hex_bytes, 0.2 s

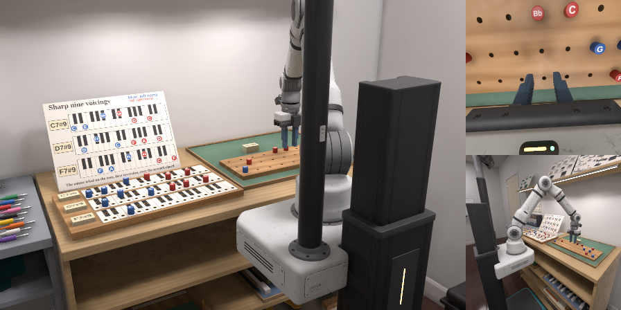R 196 501 1558, 0 100 -2, 88 1 48, 31. Base. Camera 586, -1 33 94, 100 2 0

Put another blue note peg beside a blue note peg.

87BA4B7FA800800800B71800800800
